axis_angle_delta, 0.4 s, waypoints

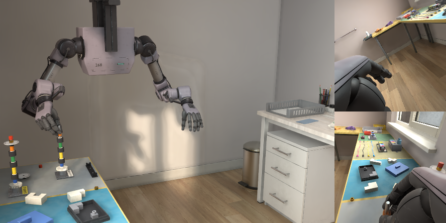R 508 -356 957, 28 41 -87, 85 -53 3, 8, tips 15 34 124, 21 58 126, 5 56 125, -12 41 60, -27 39 55. L 402 307 861, 21 -17 -96, -97 4 -22, 96, tips 15 12 123, 26 -105 124, 5 -106 125, -16 -106 122, -40 -102 103. Base. Camera 2037 -574 1379, -88 41 -22, 42 91 0

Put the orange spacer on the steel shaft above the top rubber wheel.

right position: 0.0 0.0 -0.7; rotation: -0.50 -0.53 -0.69 0.1; gripper: 0.0; thumb: 0.1 0.5 -0.1; index: 0.0 -0.4 -0.1; middle: 0.0 -0.2 -0.1; ring: 0.0 0.0 0.0; little: 0.0 0.0 0.0
left position: 0.0 0.0 0.0
base: 0.0 0.0 0.0
